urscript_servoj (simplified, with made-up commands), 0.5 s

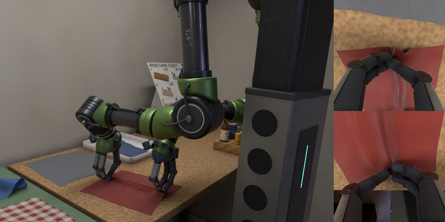R joints -71 -10 101 24 -56 143, 165 157 831, -1 4 -100, 19 -98 -4, 3, tips 0 -9 139, 12 13 142, -12 11 142. L joints 16 -17 106 39 -94 83, 349 227 820, 0 1 -100, 13 -99 -1, 0, tips 0 5 142, 12 -7 145, -12 -7 144. Torso joints 715. Base. Camera -420 752 1226, 69 -70 -19, -71 -71 6
right: servoj([-1.2445, -0.1706, 1.7634, 0.4240, -0.9703, 2.4928])
right: rq_move(248)
right: set_thumb([0.000, -0.009, 0.139])
right: set_index([0.012, 0.013, 0.142])
right: set_middle([-0.012, 0.011, 0.142])
left: servoj([0.2738, -0.2945, 1.8517, 0.6789, -1.6487, 1.4511])
left: rq_move(255)
left: set_thumb([0.000, 0.005, 0.142])
left: set_index([0.012, -0.007, 0.145])
left: set_middle([-0.012, -0.007, 0.144])
set_torso([0.715])
set_base([0.000, 0.000, 0.0000])

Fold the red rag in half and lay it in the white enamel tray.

right: servoj([-1.2685, -0.1120, 1.6925, 0.3970, -1.0166, 2.4850])
right: rq_move(199)
right: set_thumb([0.000, -0.023, 0.145])
right: set_index([0.012, 0.021, 0.147])
right: set_middle([-0.012, 0.022, 0.147])
left: servoj([0.2742, -0.2941, 1.8505, 0.6791, -1.6485, 1.4503])
left: set_thumb([0.000, -0.008, 0.135])
left: set_index([0.012, 0.004, 0.140])
left: set_middle([-0.012, 0.004, 0.139])
set_base([0.000, 0.000, 0.0002])
